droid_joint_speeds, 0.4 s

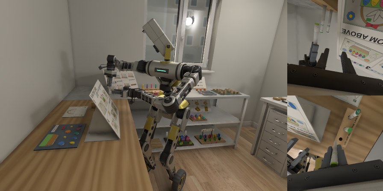R joints 114 105 -96 135 -86 101 -142, 269 -390 203, 13 -1 -99, -13 -99 -1, 12. L joints 56 -3 -98 101 -33 -39 -92, 308 -286 177, 39 -92 0, 92 39 0, 34. Torso joints 357. Base. Camera 1081 583 495, -76 -58 -29, -61 79 4

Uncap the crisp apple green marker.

[0.17, -0.57, 0.33, -0.11, 0.54, 0.20, -0.13, 1.00, 0.00, 0.00, 0.00, 0.00, 0.00, 0.00, 0.00, 0.69, 0.000, 0.000, 0.000, 0.000]
